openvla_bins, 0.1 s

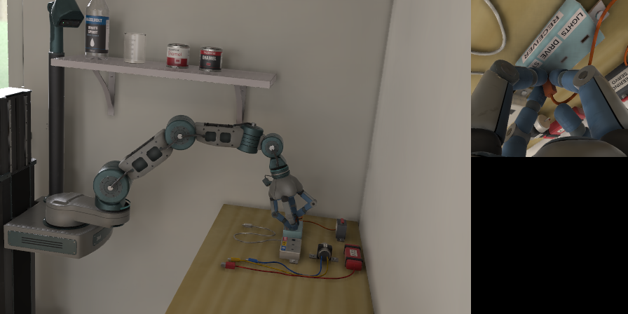R 190 210 1747, 28 94 17, 93 -23 -27, 19, tips 0 -17 156, 13 0 159, 0 21 124, -15 0 159. Base. Camera 678, 9 -96 -25

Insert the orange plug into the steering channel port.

128 128 128 128 128 128 29 128 129 128 126 128 127 128 128 128 128 128 128 128 128 128
